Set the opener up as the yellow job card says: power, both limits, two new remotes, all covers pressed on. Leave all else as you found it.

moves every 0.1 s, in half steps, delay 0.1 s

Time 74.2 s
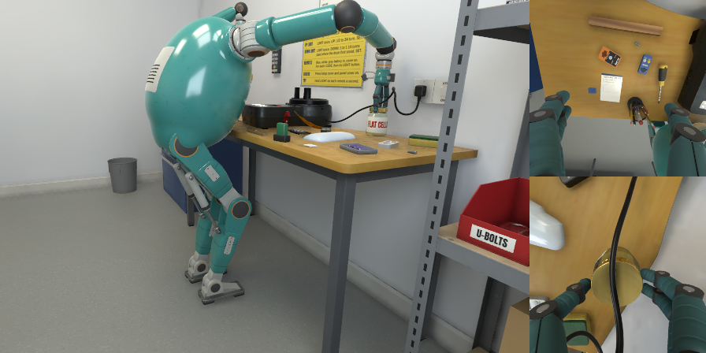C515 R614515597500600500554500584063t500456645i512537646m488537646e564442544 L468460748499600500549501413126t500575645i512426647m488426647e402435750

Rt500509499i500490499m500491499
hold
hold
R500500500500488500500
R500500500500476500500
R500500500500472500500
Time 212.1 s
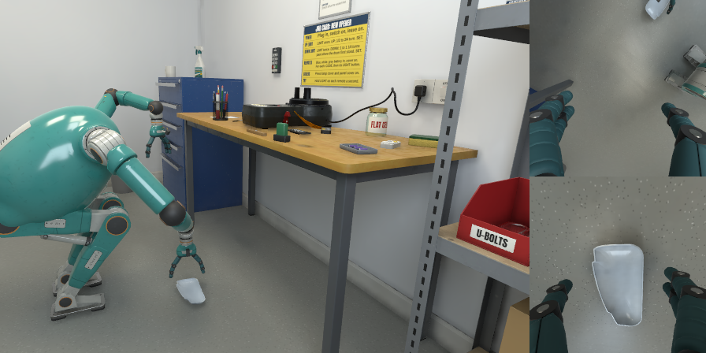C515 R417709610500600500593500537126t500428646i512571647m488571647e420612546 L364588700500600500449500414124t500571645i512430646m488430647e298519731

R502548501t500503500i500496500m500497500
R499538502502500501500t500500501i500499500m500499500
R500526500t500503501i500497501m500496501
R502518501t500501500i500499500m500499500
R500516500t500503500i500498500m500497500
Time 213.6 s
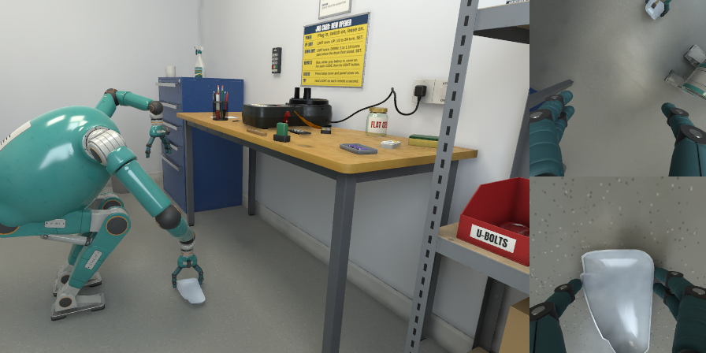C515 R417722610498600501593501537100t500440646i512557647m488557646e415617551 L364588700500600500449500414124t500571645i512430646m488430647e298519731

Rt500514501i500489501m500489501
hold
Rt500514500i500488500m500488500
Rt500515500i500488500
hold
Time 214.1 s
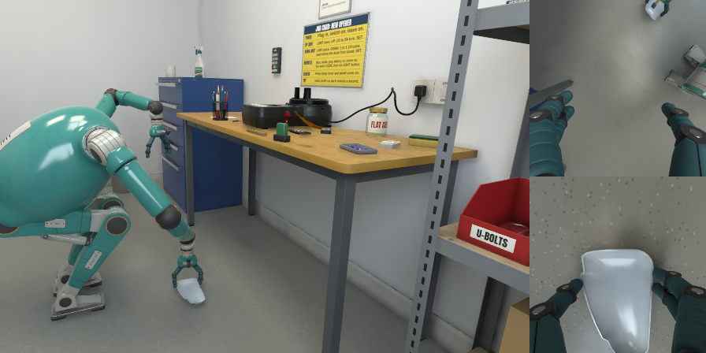C515 R417722610498600501593501537094t500443646i512554647m488554647e415617551 L364588700500600500449500414124t500571645i512430646m488430647e298519731

Rt500510499i500494500
Rt500502500i500500501m500500501
Rt500494501i500507501m500506501
Rt500482501i500516500m500516500
Rt500478500i500521499m500521499
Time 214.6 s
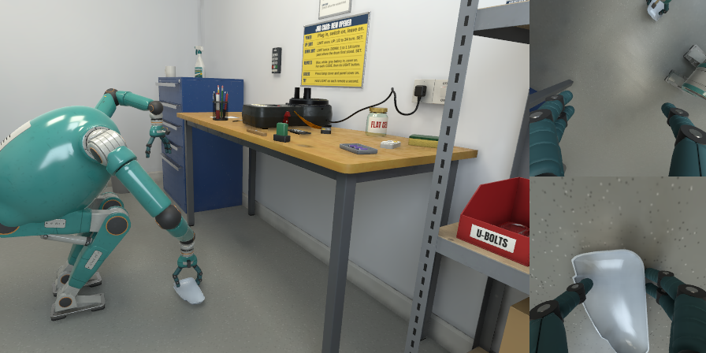C515 R417722610498600501593501537074t500455646i512546648m488546647e415617551 L364588700500600500449500414124t500571645i512430646m488430647e298519731

Rt500480499i500517499m500518499
hold
hold
hold
hold
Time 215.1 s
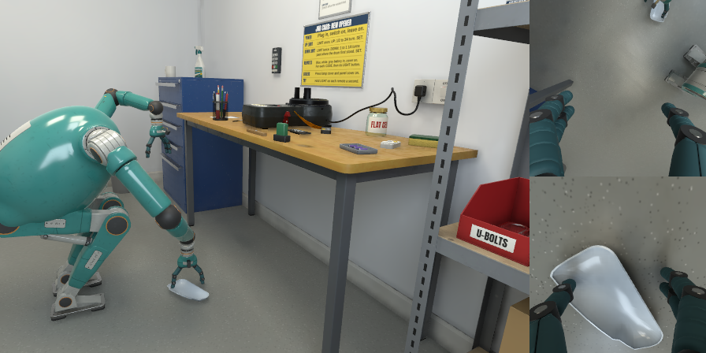C515 R417722610498600501593501537119t500431646i512567647m488568647e415617551 L364588700500600500449500414124t500571645i512430646m488430647e298519731

hold
hold
Rt500501500
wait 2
R498480499e513488493
R498462499500496500500
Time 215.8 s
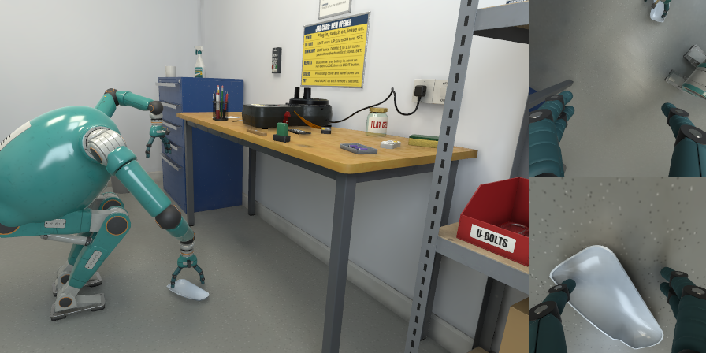C515 R417720610498600501593501537119t500431646i512567647m488568647e416616550 L364588700500600500449500414124t500571645i512430646m488430647e298519731

R493466496500486500500
R488480493499476497500
R484490491499470497500
R483496490501466498500
R480498491501464498500
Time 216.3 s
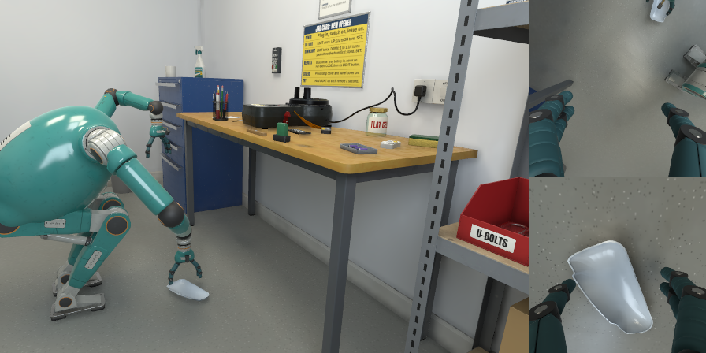C515 R414715608500600501582499557119t500431646i512567647m488568647e419613547 L364588700500600500449500414124t500571645i512430646m488430647e298519731

R480498491501466498500
R483498490499470497500
R487498490499474497500e507492499
R491500495501484498500e506494501
hold
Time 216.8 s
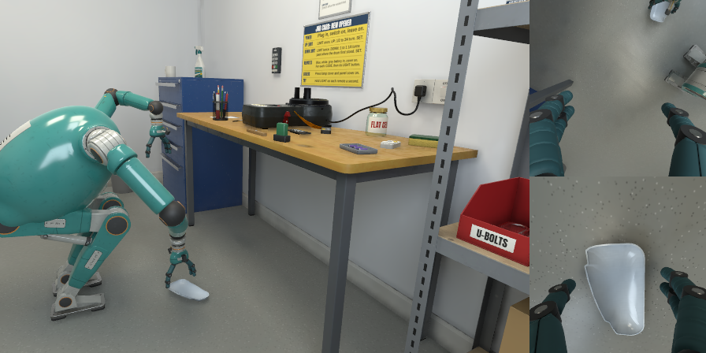C515 R410714606502600502565497576119t500431646i512567647m488568647e420612546 L364588700500600500449500414124t500571645i512430646m488430647e298519731

R499500502
hold
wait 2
R498520499t500501500
R499540497500502500500t500505501i500497501m500496501
R499540497t500503500i500498500m500497500
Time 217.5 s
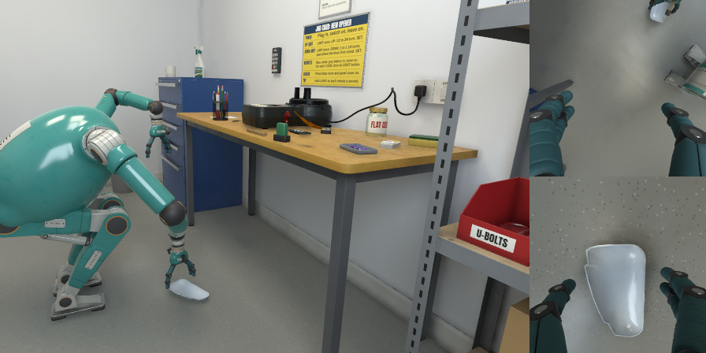C515 R410716606502600502565497576119t500431646i512567647m488568647e420612546 L364588700500600500449500414124t500571645i512430646m488430647e298519731

R498530499t500502500
R500524500t500507501i500495501m500495501
R500520500t500499500i500501500m500501500
Rt500504501i500497501m500496501
Rt500497499i500501499m500501499
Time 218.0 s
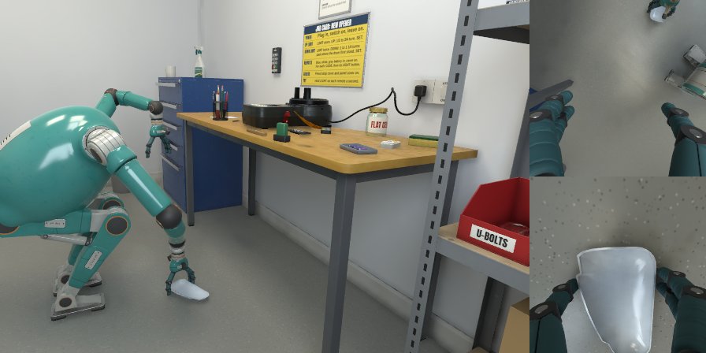C515 R410725606502600502565497576110t500437647i512564648m488564647e416616549 L364588700500600500449500414124t500571645i512430646m488430647e298519731

R500500500t500503500i500498500m500498500
Rt500500499i500501499m500500499
Rt500509499i500492499m500491499
Ri500491499m500491499
Rt500502499i500491499m500496499
Rt500497500m500499500
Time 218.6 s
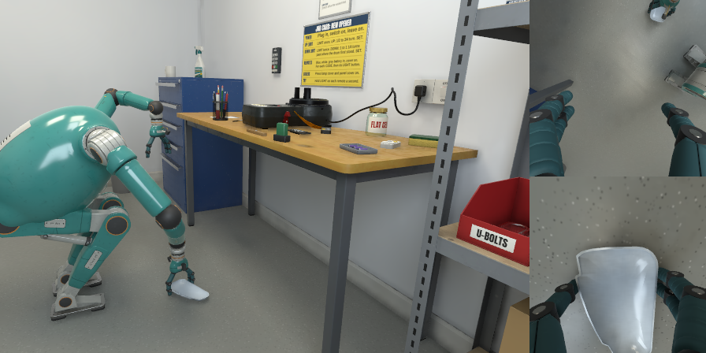C515 R410725606502600502565497576096t500444646i512557647m488556647e416616549 L364588700500600500449500414124t500571645i512430646m488430647e298519731

Rt500500501i500499501m500496501
Rt500508501i500497501m500492501
Rt500514501i500493501m500489501
Ri500491501m500491501
Rt500514500i500488500m500487500
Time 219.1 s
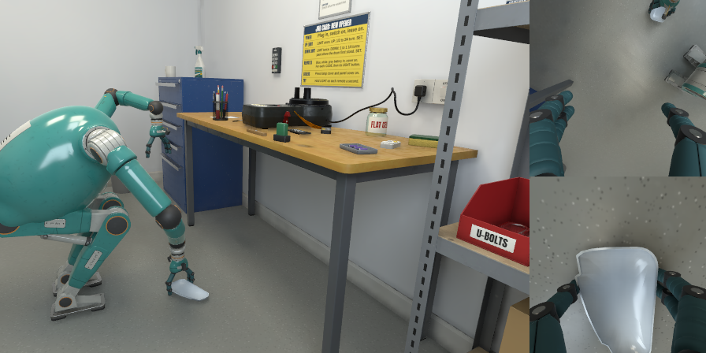C515 R410725606502600502565497576093t500444646i512554647m488554647e416616549 L364588700500600500449500414124t500571645i512430646m488430647e298519731

Ri500488500
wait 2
R500476500t500511501i500491500m500489500 Lt500497501i500502501m500501501
R500448500t500510501i500492500m500491500 Lt500493502i500505501m500504501
R502422501t500508501i500493500m500492500e537462475 Lt500498501i500502501m500501501
R501404503t500507501i500494501m500493501 Lt500496501i500503501m500503501
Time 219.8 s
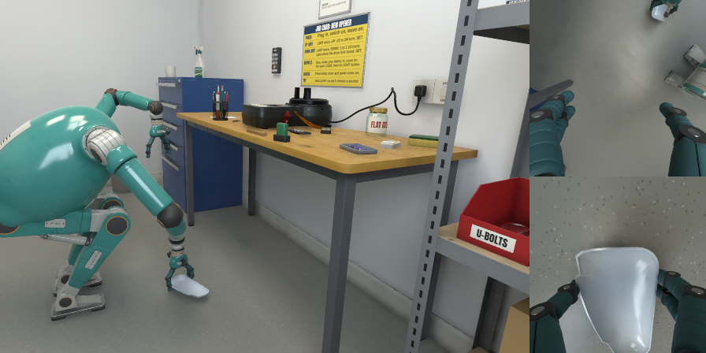C515 R410715606502600502565497576092t500444645i512553646m488553646e420612545 L364588700500600500449500414117t500566647i512433647m488432648e298519731

R498400503504498500500t500505501i500496501m500494501 Lt500497501i500503501m500503501
R494408506510496499500t500504501i500497501m500495501 Lt500496501
R490418513519494495500t500505500i500496500m500494500 Lm500502500
R488428518527490492500t500509501i500493500m500492500e511468456 Lt500505498i500497498m500498498
R483440523535486490500t500513501i500491500m500490500e501476453
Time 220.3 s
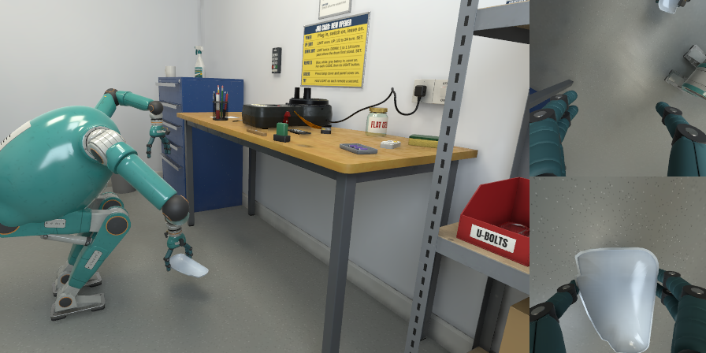C515 R408691609505599516561484578093t500443645i512553647m488553647e426601535 L364588700500600500449500414112t500564647i512435648m488435648e298519731

R483446527544486488500t500512501e491484447 Li500497499
R482448529545486489500t500509501i500494501m500492500
R482448529545484489500t500508501i500495501m500493500 Li500499500m500499500
R479450530544484486500t500507501i500496501m500494501
R479450530546484487500t500506500m500494500 L501502498498498499500
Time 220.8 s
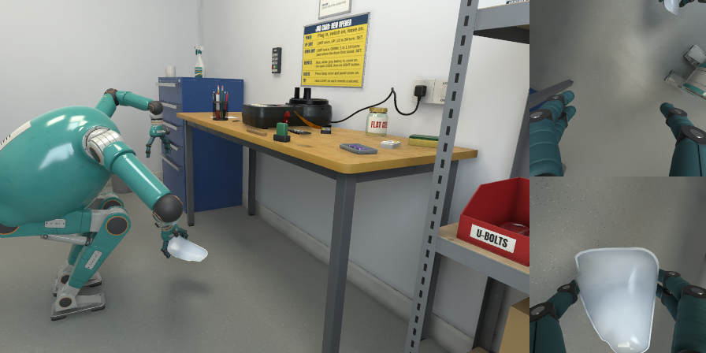C515 R403676617511582556546446571093t500443646i512553647m488553647e422599520 L364588700500600500449500414120t500569645i512432647m488432646e298519731

R481450531546484487500 L508506490492492498500
R483450530544484486500t500508501i500494500m500493500 L515510481483488497500
R481450531545484489500t500509501 L519512474479484497500
R481452531545484489500t500507501i500495500 L520514472477482496500
R481452531546484487500t500506501i500496500m500495500 L522514473478482495500
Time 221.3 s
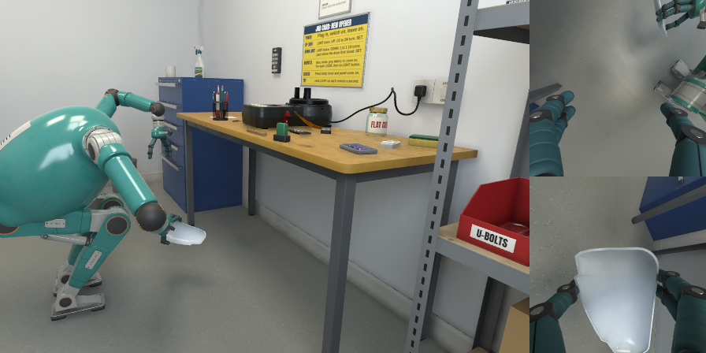C515 R398661627508550586529416546093t500443645i512552647m488553646e409603509 L368590694503599485459488410120t500569645i512432647m488432647e299519732

R481450531546484487500t500505501i500497500 L522514473476484494500
R483452531544486486500m500496500 L520514472475482495500
R483454531544486486500t500504501i500498501 L520516472477482496500
R483454531545484489500m500497501 L522516473477482496500
R483452531545484489500i500498500 L522514473475482495500
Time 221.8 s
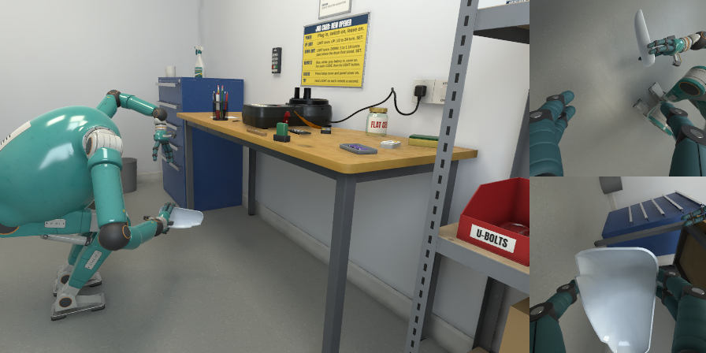C515 R393648635500514599515402514094t500442646i512553647m488553646e384616506 L374594687510594467472471408120t500569645i512432647m488432647e300521732

R483450534546484487500t500506501i500497500m500496501e419552560 L520514472475482495500
R483448534546484487500t500510501i500494500m500493500 L520516472475482495500
R483448534546484487500t500513501i500492500m500490500 L521516470475482495500
R482448536546484487500 L521516470476482494500
R482450536545486489500i500491500m500490500 L521516470478484495500
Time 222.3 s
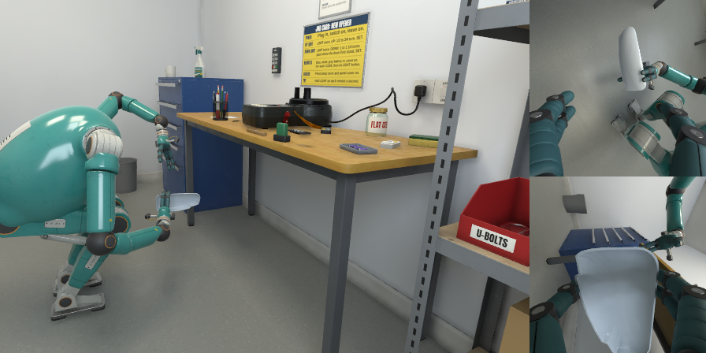C515 R388632644482469593503405469092t500443646i512552646m488553646e365631526 L380598678522582447487449415120t500569645i512432647m488432647e302523733

R482450536544484488500t500510500i500493500m500491500 L520514472477484496500
R482450536544484488500t500508500i500494500m500493500 L520514472475482495500
R483450534544484488500t500507501i500495501m500494501 L520516472475482495500
R486458529535488490500t500505501i500497501m500495501 L518516471478484495500
R490470522527490492500t500504501m500496501 L516512475481486497500
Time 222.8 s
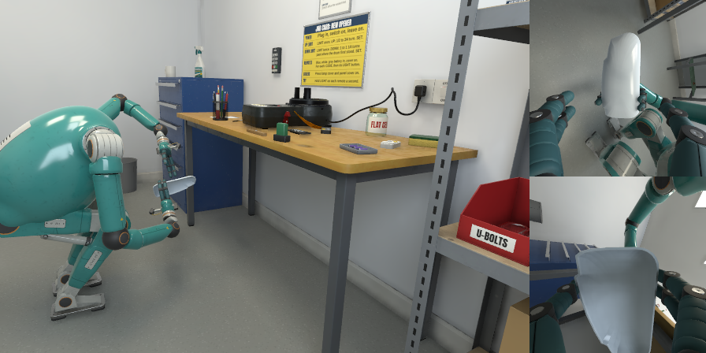C515 R384620652467440573500423437093t500443645i512552646m488553646e368635544 L386601670533570436497433426120t500569645i512432647m488432647e305526734

R494484510i500498500m500496500 L510506487488490498500
R498494503504498497500t500506501i500496500m500495500
R500500500t500509501i500495500m500494500 L498500499
hold
Rt500507500 L500500500 E500498
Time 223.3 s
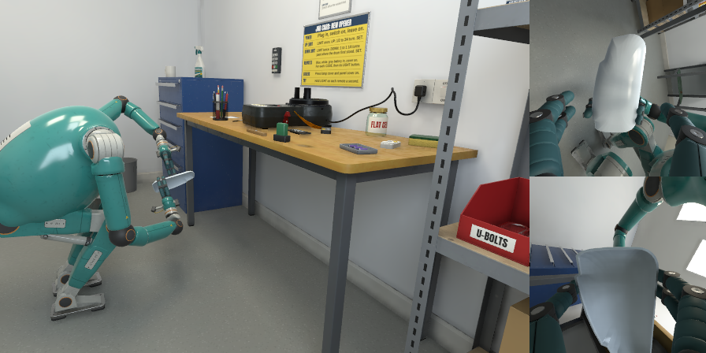C515 R383617654463435566500429430093t500443646i512553647m488553646e371636551 L387603668538564434500428431120t500569645i512432647m488432647e307528735

E500482
E500458
E500437
E500435
E500454
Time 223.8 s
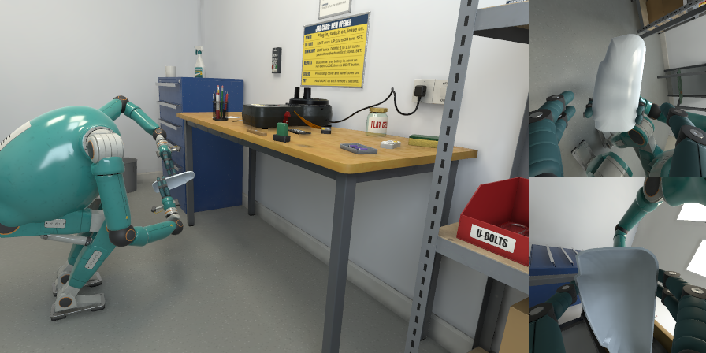C515 R383617654463435566500429430092t500443645i512553647m488553646e371636551 L387603668538564434500428431120t500569645i512432647m488432647e307528735

hold
hold
hold
hold
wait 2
Rt500509501i500494500m500493500 L505514487497502501500t500496500i500504500m500504500
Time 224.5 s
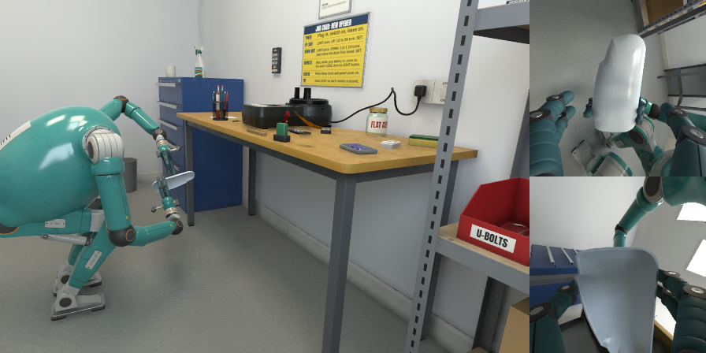C515 R383617654463435566500429430092t500443645i512553647m488553646e371636551 L387603668538564434500428431120t500569645i512432647m488432647e307528735

Rt500514501i500491500m500489500 L510530474t500496501i500503501m500503501e537518500
Rt500516501i500489500m500488500 L511538467496502500500t500497500i500503500m500503500e537528503
L511536467496502500500t500498501m500502501e536530502
Rm500488501 L511530472497502501500t500499500m500501500
L509520480t500498500i500501500m500502500
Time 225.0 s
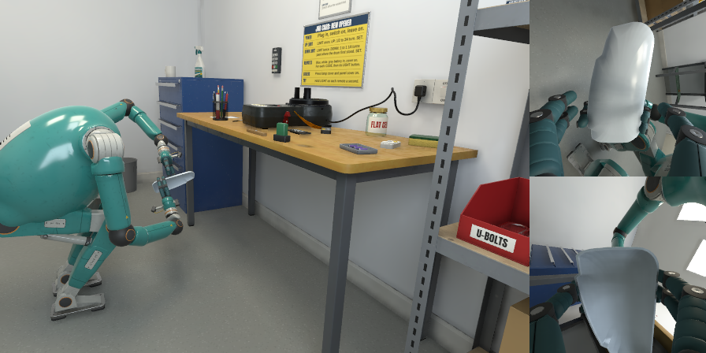C515 R383617654463435566500429430091t500444645i512552646m488552646e371636551 L390610661537562431499426433113t500565646i512436647m488435647e315533735

L509512484t500501500i500499500m500498500
L508512486t500501500m500499500
L505508491
hold
hold
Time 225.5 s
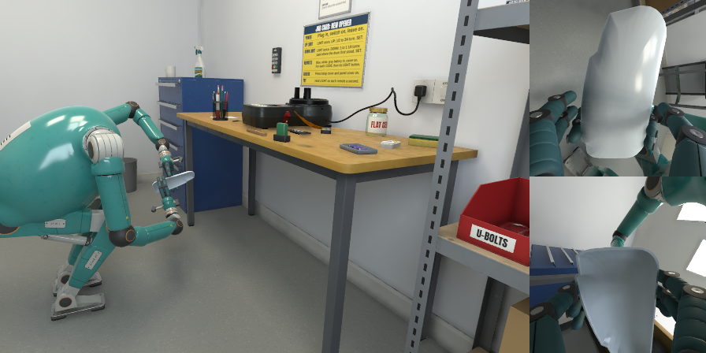C515 R383617654463435566500429430091t500444645i512552646m488552646e371636551 L392614657536562431499426433114t500566646i512435647m488435647e321535733

Li500501500
Lt500496500i500504500m500503500
Lt500488500i500511500m500510500
Li500511500m500510500
Li500511500m500510500
Lt500495500i500504500m500498500
Lt500505500i500501500m500501500
L500500500t500499501i500504500m500505500
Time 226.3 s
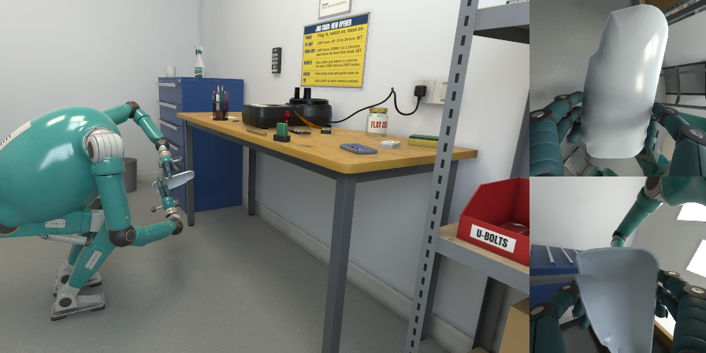C515 R383616654463435566500429430091t500444645i512552646m488552646e371636551 L392614657536562431499426433095t500555646i512446647m488442647e321535734

Lt500494502i500509501m500511501
Lt500490501i500511501m500511501
Lt500487500i500513500m500513500
hold
Lt500487500
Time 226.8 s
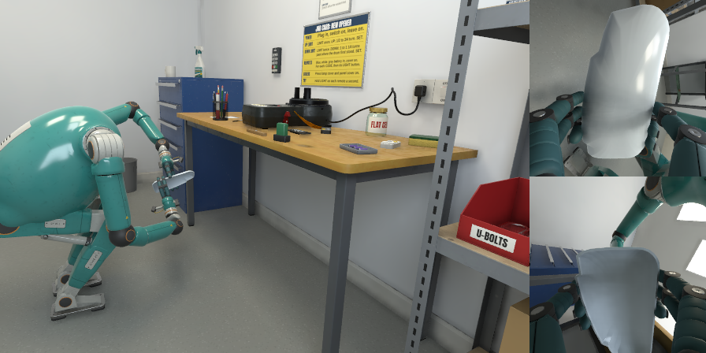C515 R383616654463435566500429430091t500445645i512552646m488553646e371636551 L392614657536562430499426433092t500556646i512449647m488445647e321535734

hold
Rt500511501i500491501m500490501
Rt500503500i500497500m500497500
Rt500499500i500501500m500501500
Rt500498500i500502500m500502500
Rt500497500i500503500m500502500
Rt500496500i500503500m500503500
Rt500489500i500512500m500512500
Rt500488500i500514500m500516500
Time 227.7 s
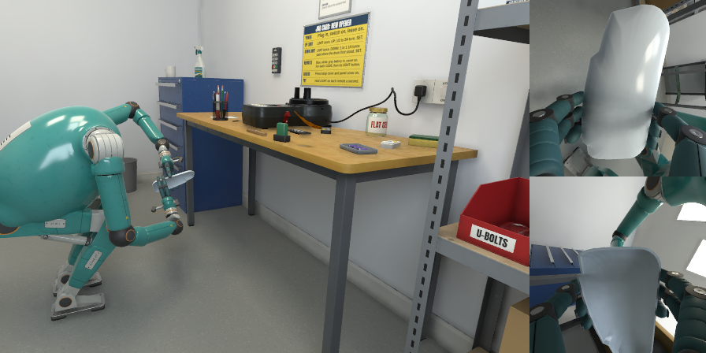C515 R383617654463435566500429430100t500441645i512558646m488558646e371636551 L392614657536562431499426433091t500556646i512450647m488446647e321535734

Rt500491500i500510500m500510500
Rm500503500
hold
Rm500499500
hold
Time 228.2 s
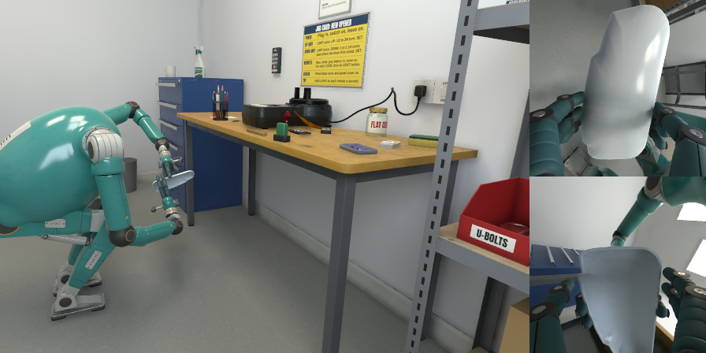C515 R383617654463435566500429430123t500430645i512570646m488570646e371636551 L392614657536562431499426433091t500556646i512450647m488446646e321535733

hold
R509514484t500496500i500503500m500503500
R517530469t500495500i500504500m500505500
R528542454494502499500t500496500
R535544446488502498500 L499498502e494504503
R536532447474502493500 L491492511507508499500e484500505
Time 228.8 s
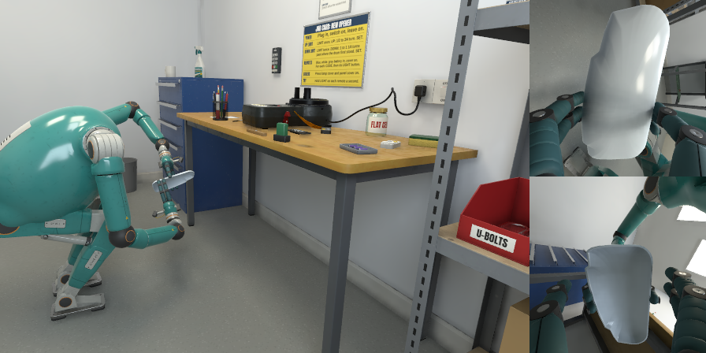C515 R387624647463437569499426432126t500425645i512574646m488574646e373635544 L392614657536562431499426433091t500556646i512450647m488446646e320535734

R535514458461504488500 L484484521514518499500e480488503
R536504460453504485500e530468405 L478478527518526496500
R535502462450504486500 L475476529520528497500
R537502463450506486500 L474476531522528498500
R536502465451506484500 L475478529522528498500
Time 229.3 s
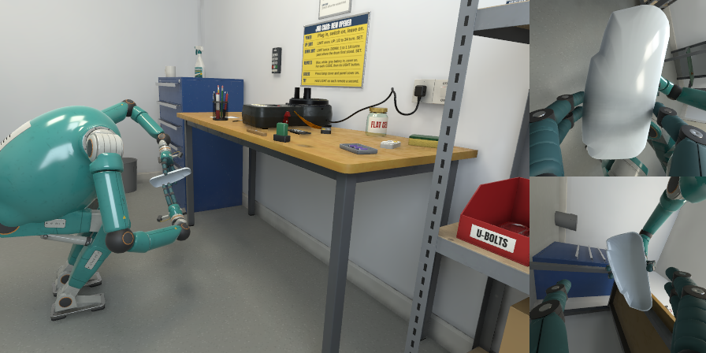C515 R396628637460469586489408462126t500425645i512574646m488574646e380628524 L387610663526570434486435426091t500556646i512450647m488446646e316532734

R536500465451506484500 L475478529523528496500
R536500465451504484500 L475476529523528496500
R534502464450504486500 L475476529520528497500
R535502467450504486500 L475478529520528497500
R535500467450506484500 L475478529522528498500
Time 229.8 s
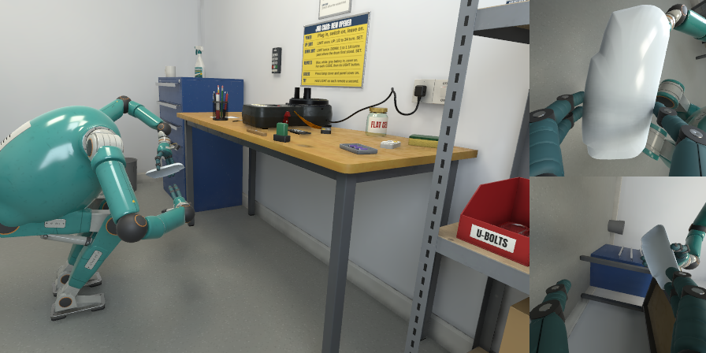C515 R405629627464517592474404507126t500425645i512574646m488574646e401606504 L380604671512582444464451421091t500556646i512450647m488446646e310528734

R535502467450506484500e588364494 L474476527522528498500
R535502467450504486500 L474476527520528497500
R535500467450504486500 L476476528520526497500
R537498466450506486500 L475478529522526498500
R536496465452508487500 L473478528522528498500
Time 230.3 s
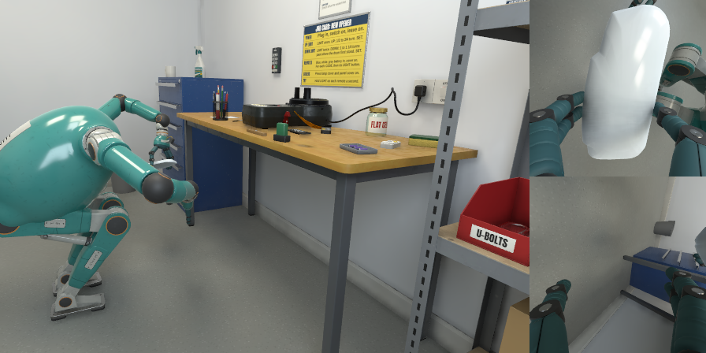C515 R416631617474565572461425554126t500425645i512574646m488574646e424568504 L371597680501592461440470426091t500556646i512450647m488446646e305525734

R537488459455506486500 L474478527522528498500
R537474450458504486500 L474476527522528498500
R536458442463504489500 L473476528522528498500
R535448437468504491500 L473478528522528498500
R536440431470504492500 L473478528520528497500
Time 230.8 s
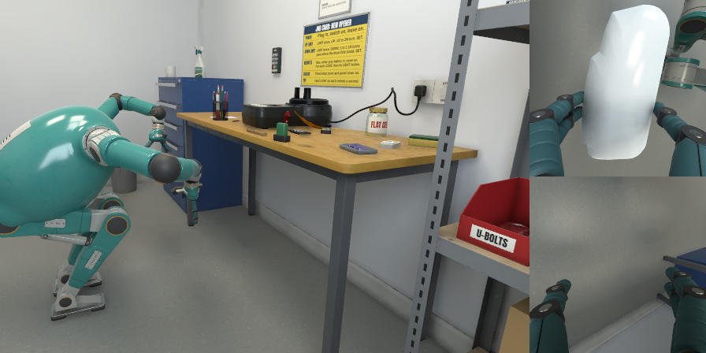C515 R426624603487590542457456579126t500425645i512574646m488574646e426553505 L364591688496598481421485440091t500557646i512450647m488446646e301525734

R536438431470502492500 L474478527520528497500
R536438431470502492500 L475480525520526497500
R537438429471504491500 L478482522517522498500
R535438428471504491500 L488490514510512499500
R533440432472502493500 L495496504504504500500
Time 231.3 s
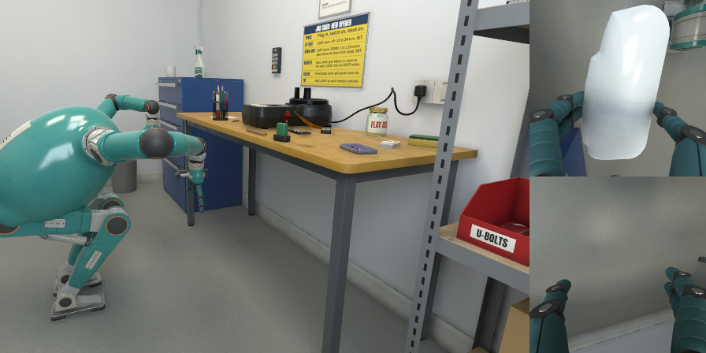C515 R436608583496599516458483589126t500425645i512574646m488574646e420535501 L357586696497600499409497458091t500557646i512450647m488446646e296526734

R528452445476502494500 L500500500
R522464460482502495500
R512482479
R504494493
R501500498498500499500
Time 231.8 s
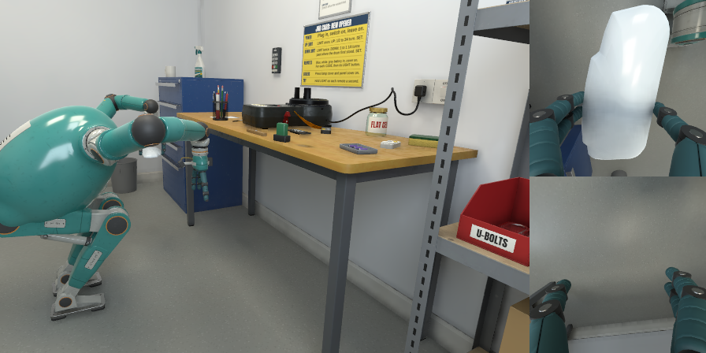C515 R442598571500600501459499591126t500425645i512574646m488574646e417530501 L357586696496600500409497459091t500557646i512450647m488446646e296526734

hold
hold
hold
R499498502 L500496500
R499492502e500496500 L498490499e498492499
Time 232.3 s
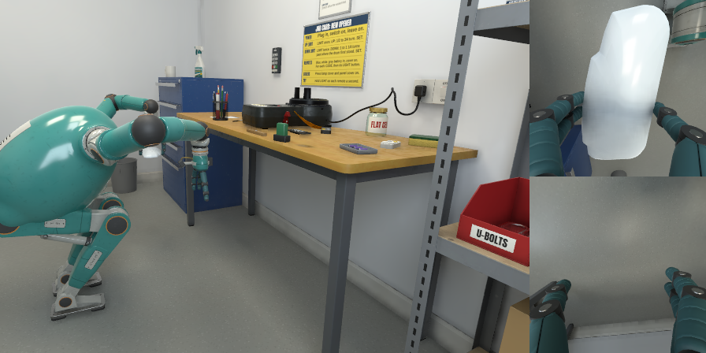C515 R442598571501600500459500591126t500425645i512574646m488574646e418530501 L357586696496600500409497459091t500557646i512450647m488446646e296526734

R498484499e498488499 L498484499e497482496
R498476499e498484499 L500476500e496472495
R500470500e500482500 L500468500e497466494
R500462500e499478497 L500462500e495458493
R500454500e499476497 L498456499e493452492
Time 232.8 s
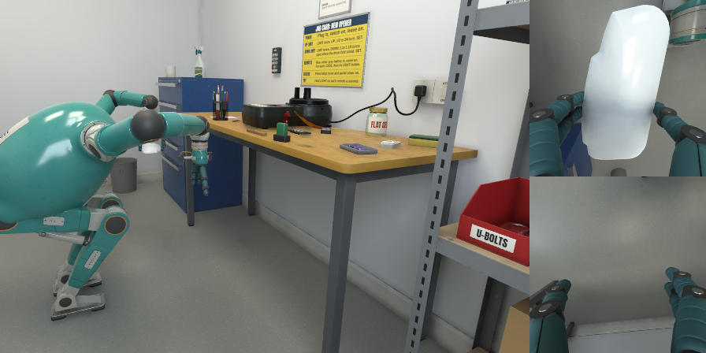C515 R442590571500600500459500591126t500425645i512574646m488574646e417526500 L357578696496600500409497459091t500557646i512450647m488446646e295518733

R501448498e499476497 L498448499e492446489
R500450500e499478497 L500448500501500498500e492444489
R500454500e501480498 L502452501e492444489
R500458500500500500500e501482498 L500458500e495444488
R500460500e501482498 L498460499e495444488
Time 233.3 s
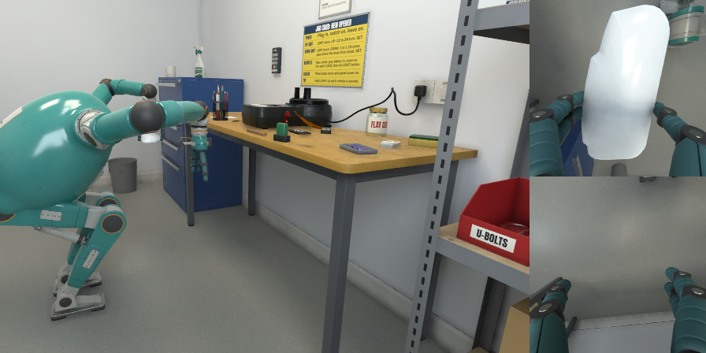C515 R442577571501600501459500591126t500425645i512574646m488574646e417520500 L357565696497600501409497459091t500557646i512450647m488446646e293503730

R500460500e501480498 L500460500e495442488
R500458500e500478500 L500458500e496438486
R500458500e500476500 L500456500e494438485
R500462500e498476499 L500460500e495444488
R500458500e497474501 L500458500e495442488
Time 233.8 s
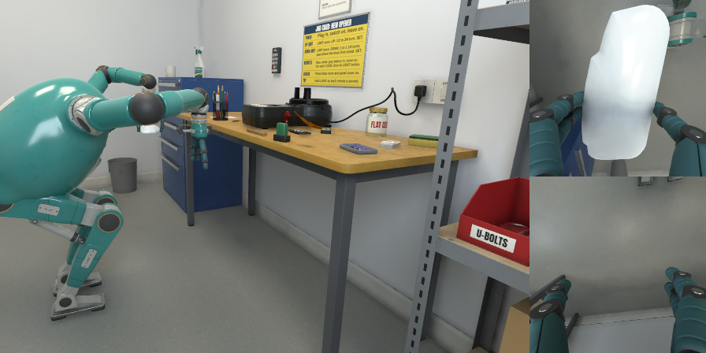C515 R442566571501600501459500591126t500425645i512574646m488574646e417513500 L357553696497600500409497459091t500557646i512450647m488446646e291487726

R500460500e497472501 L500460500e496438486
R500458500501500498500e497470501 L500458500e497438485
R500460500e497470501 L500460500e496442486
R500462500e499470502 L500460500e498444487
R500460500e498468503 L500458500e498442487
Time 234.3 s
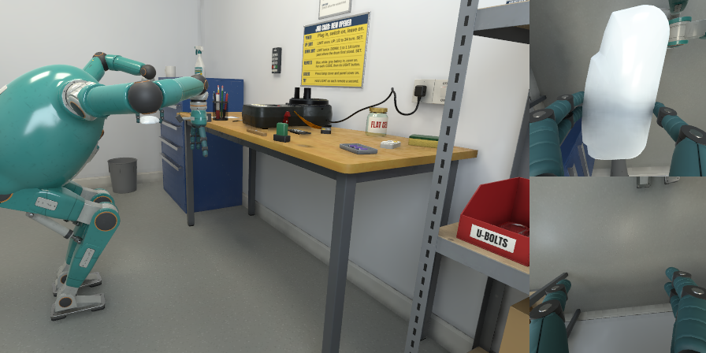C515 R442554571501600501459500591126t500425645i512574646m488574646e417505500 L357542695497600500409497459091t500557646i512450647m488446646e291470722

R500460500e498468503 L502458501e499442486
R500462500e498468503 L502462501e498446487
R500462500e498468503 L500462500e498450487
R500462500e498470503 L500460500e497452489
R500462500e498470503 L500462500e499454490
